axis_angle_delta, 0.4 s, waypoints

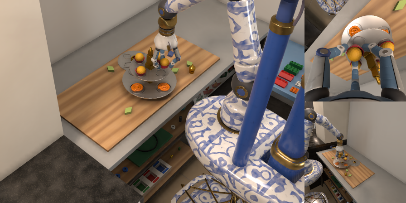R 429 20 160, 0 0 -100, 90 44 0, 40, tips 0 -28 147, 24 14 146, -24 14 147. Base. Camera -419 944 1188, 50 -51 -71, -69 -72 4

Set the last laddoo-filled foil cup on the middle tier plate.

position: 0.2 1.2 -0.3; rotation: 0.62 0.35 -0.70 0.6; gripper: 3.9; thumb: 0.0 0.1 0.0; index: -0.1 0.0 0.0; middle: 0.1 -0.1 0.0
base: 0.0 0.0 0.0
